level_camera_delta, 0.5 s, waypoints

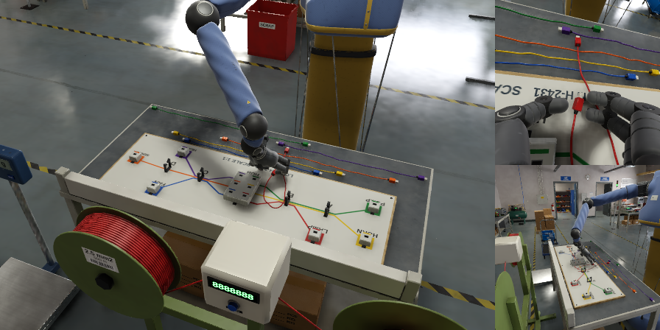R 98 1134 1324, 33 82 47, 91 -15 -37, 27, tips 0 -26 159, 15 24 160, -15 24 160. Base. Camera 1184, 0 64 76, 100 0 0

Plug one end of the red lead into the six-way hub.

R502508499500498500494t500503499i500497500m500497500
